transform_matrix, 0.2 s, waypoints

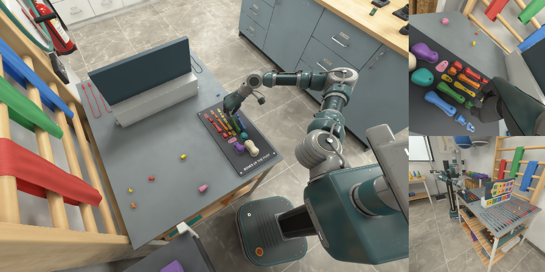R 201 -551 840, 1 -3 -100, 98 21 0, 0, tips 15 35 125, 16 57 126, 6 44 74, -10 40 66, -21 39 60. Base. Camera 427 19 1692, -7 -48 -88, -98 18 -2
matrix: -0.206 0.978 0.008 0.201 0.978 0.206 -0.032 -0.551 -0.033 0.002 -0.999 0.840; gripper: 0.000; thumb: 0.015 0.035 0.125; index: 0.016 0.057 0.126; middle: 0.006 0.044 0.074; ring: -0.010 0.040 0.066; little: -0.021 0.039 0.060
base: 0.000 0.000 0.000

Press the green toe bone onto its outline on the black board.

matrix: -0.206 0.979 0.004 0.202 0.978 0.206 -0.014 -0.551 -0.014 0.001 -1.000 0.839; thumb: 0.015 0.041 0.125; index: 0.017 0.052 0.126; ring: -0.010 0.040 0.067
